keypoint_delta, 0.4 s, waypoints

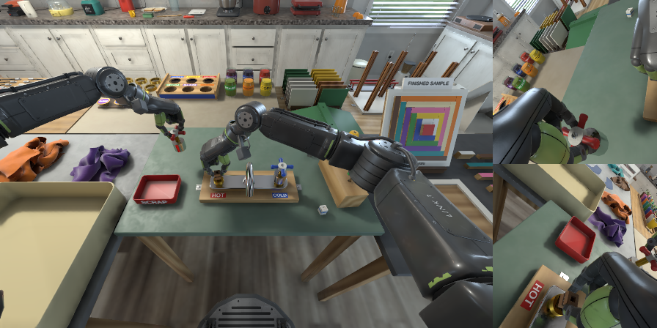R -91 465 380, 0 100 0, -100 0 -1, 5, tips 14 33 124, 18 60 126, 7 45 63, -10 43 56, -22 42 51. L -232 396 492, 0 100 1, -70 1 -71, 11, tips 15 -28 124, 15 -63 125, 7 -45 63, -10 -43 56, -22 -41 51. Base. Head 0 48. Camera 1390, 0 75 67, 100 0 0

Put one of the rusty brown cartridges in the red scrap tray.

R441492491480500505491498514t504511497i500488496m500500500r499500501l500500500 L500499500507501508492501492t501482495i503518494m500500500r500501500l500500500 B500500500
